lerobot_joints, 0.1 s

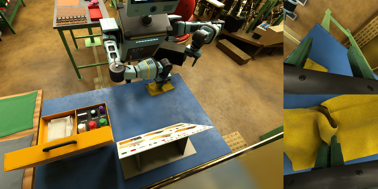R joints 112 9 -90 100 -97 90 -90, 424 35 17, 1 1 -100, -3 100 1, 3. L joints 137 69 -92 135 106 -96 7, 352 282 139, -1 0 -100, 87 49 -1, 67. Torso joints 382. Base. Camera 1009 -371 812, -56 24 -80, 33 94 6
{"right_j1.pos": 112.5, "right_j2.pos": 9.1, "right_j3.pos": -89.6, "right_j4.pos": 100.4, "right_j5.pos": -96.7, "right_j6.pos": 90.1, "right_j7.pos": -90.3, "right_grip.pos": 3, "left_j1.pos": 136.8, "left_j2.pos": 68.8, "left_j3.pos": -91.6, "left_j4.pos": 135.3, "left_j5.pos": 106.0, "left_j6.pos": -96.3, "left_j7.pos": 6.6, "left_grip.pos": 61, "t1.pos": 381.6, "forward.pos": 0.0, "left.pos": 0.0, "turn_left.pos": 0.0}

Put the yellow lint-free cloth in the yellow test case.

{"right_j1.pos": 114.2, "right_j2.pos": 9.0, "right_j3.pos": -87.8, "right_j4.pos": 100.5, "right_j5.pos": -94.3, "right_j6.pos": 91.8, "right_j7.pos": -90.4, "right_grip.pos": 5, "left_j1.pos": 136.8, "left_j2.pos": 68.8, "left_j3.pos": -91.6, "left_j4.pos": 135.3, "left_j5.pos": 106.0, "left_j6.pos": -96.3, "left_j7.pos": 6.6, "left_grip.pos": 61, "t1.pos": 381.8, "forward.pos": 0.0, "left.pos": -0.1, "turn_left.pos": 0.0}
